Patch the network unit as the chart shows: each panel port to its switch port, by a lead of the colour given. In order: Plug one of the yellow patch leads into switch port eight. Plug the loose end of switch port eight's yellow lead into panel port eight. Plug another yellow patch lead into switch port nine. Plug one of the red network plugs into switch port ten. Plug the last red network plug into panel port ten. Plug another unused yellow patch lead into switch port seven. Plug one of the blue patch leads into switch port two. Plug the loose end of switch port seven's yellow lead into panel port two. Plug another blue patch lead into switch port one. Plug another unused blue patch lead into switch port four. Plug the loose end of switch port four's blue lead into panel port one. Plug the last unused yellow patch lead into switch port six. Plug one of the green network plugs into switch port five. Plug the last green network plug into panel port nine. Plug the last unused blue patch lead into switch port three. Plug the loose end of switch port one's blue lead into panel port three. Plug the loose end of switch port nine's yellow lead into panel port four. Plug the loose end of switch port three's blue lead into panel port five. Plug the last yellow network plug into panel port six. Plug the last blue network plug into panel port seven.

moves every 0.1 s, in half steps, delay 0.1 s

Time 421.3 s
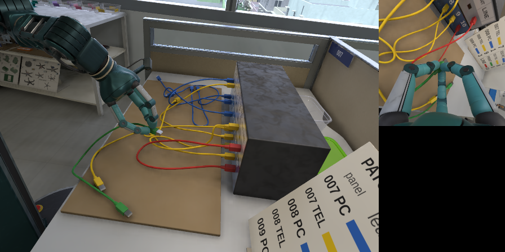C535 R481582367566571473500464407007t500486651i504502650m486508651e390533405

R545492604501474498500t499511494m512487491
R548494601501474498500t499511494i498498499m512487491
R561502591501478498500t499511494i498498499m512487491
R576514575501484498500t499511494i499499499m512487491
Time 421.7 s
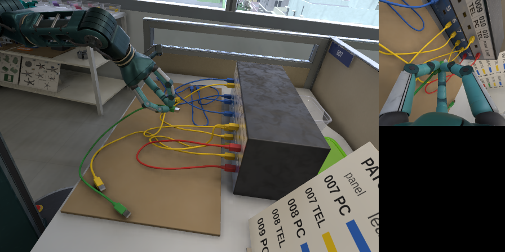C535 R490580390570570485517464408006t500486651i504502650m486508651e389534398

R594526549503490500500t499511494m512487491
R607536523t499511495i499499500m511487492
R611542511t499511494i500499500m511487491
R603546508t499511494m511486491
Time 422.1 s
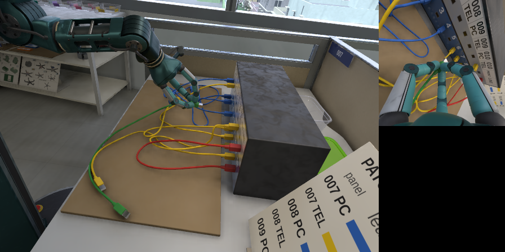C535 R509585402571569491524464410007t500486651i504503649m486508651e406536394

R577546502t499511494i500499500m512486491
R550544498t499511494i500499500m511486491
R525532497t499511494i500499500m511486491
R512516497t499511494i500499500m511486492
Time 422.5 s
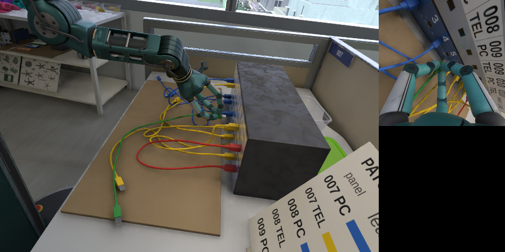C535 R526594403571570492524464410007t500486651i505503650m486508651e424533394

R504506498t499509495i501500500m509488493
R501502498t499507497i501500501m507490495
Rt499508497i501500501m508490495
Rt499508496m508490494
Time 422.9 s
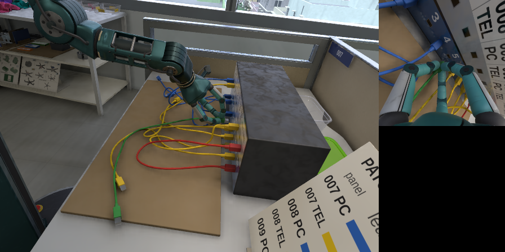C535 R527597403571570492524465410007t500486651i505503650m486508651e427533393

Rt499509496m508490494
Rt499509495m508490494
Rt499505498i502501500m505494497
Rm505494497
